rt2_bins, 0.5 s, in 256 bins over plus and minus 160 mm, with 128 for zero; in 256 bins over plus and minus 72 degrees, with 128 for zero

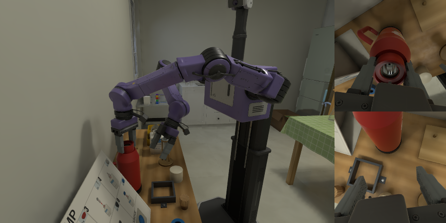R 501 85 151, 53 10 -84, 17 -98 0, 94. L 635 109 212, 0 0 -100, -81 -58 0, 53. Base. Camera 694 763 564, -32 -90 -31, -94 34 -1

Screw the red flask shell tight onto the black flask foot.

0 128 128 128 128 128 128 0 128 128 127 127 128 24 138 128 128 128
